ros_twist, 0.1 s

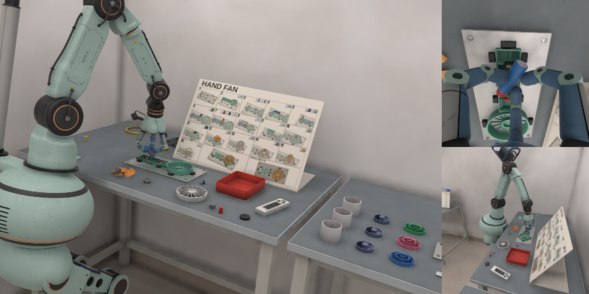R 323 -93 46, 7 13 -99, 89 -46 1, 19, tips 0 -20 133, 13 9 132, -13 9 132. Base. Camera -1092 -1137 646, 84 44 -30, 49 -87 9

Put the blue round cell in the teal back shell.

twist: {linear: {x: -0.001, y: -0.014, z: 0.008}, angular: {x: -0.24, y: 0.03, z: 0.43}}
gripper: {position: 0.015}
thumb: {thumb_x: 0.000, thumb_y: 0.000, thumb_z: 0.000}
index: {index_x: 0.000, index_y: 0.000, index_z: 0.000}
middle: {middle_x: 0.000, middle_y: 0.000, middle_z: 0.000}
cmd_vel: {linear: {x: 0.000, y: 0.000}, angular: {z: 0.00}}
